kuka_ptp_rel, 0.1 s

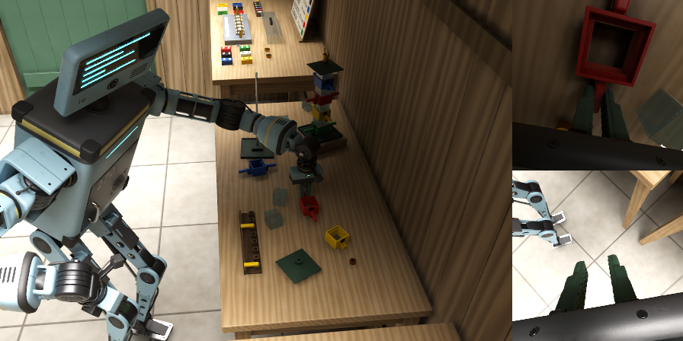R joints 76 98 -55 121 -64 71 -63, 350 -394 975, 5 44 -90, 99 -14 -1, 27. L joints 89 34 -68 50 -110 81 -46, 627 370 786, 0 -1 -100, -86 -52 0, 11. Torso joints 429. Base. Camera 928 -985 1968, -27 74 -61, 94 33 -1

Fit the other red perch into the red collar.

R: PTP_REL {A1 -0.15, A2 -0.78, A3 0.36, A4 0.42, A5 -1.07, A6 -0.16, A7 2.06}
L: PTP_REL {A1 0.06, A2 -0.09, A3 -0.09, A4 -0.07, A5 -0.11, A6 0.05, A7 0.05}
L: GRIP(0.0)
